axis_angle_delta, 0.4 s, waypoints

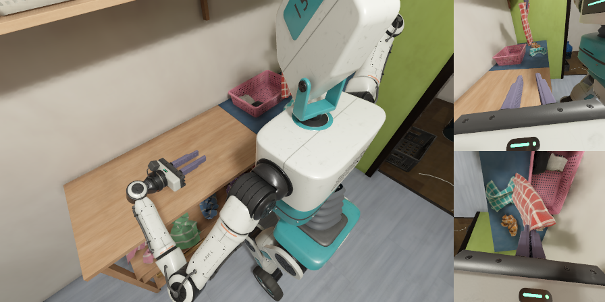R 417 -451 386, 26 -34 -90, 96 -4 29, 2. L 371 208 173, 11 -96 -24, -99 -11 -1, 33. Base. Camera -118 419 773, 54 -38 -75, -66 -75 -9

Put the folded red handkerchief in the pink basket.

right position: 0.4 -0.9 0.0; rotation: -0.56 -0.56 0.61 0.4; gripper: 0.0
left position: 0.0 0.0 0.0
base: 0.0 0.0 0.0
